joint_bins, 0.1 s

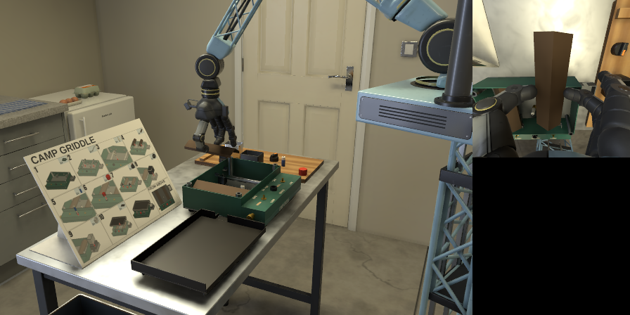R joints -20 50 9 99 -14 32 111, 677 305 140, 1 0 -100, 28 -96 0, 46, tips 0 -37 160, 30 95 176, 0 32 161, -30 95 176. Torso joints 700. Base. Camera -452 1228 611, 70 -64 -33, -68 -74 -1

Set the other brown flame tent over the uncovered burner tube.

129 124 129 140 124 120 129 51 128 128 128 128 128 128 128 128 128 128 128 128 129 128 128 128
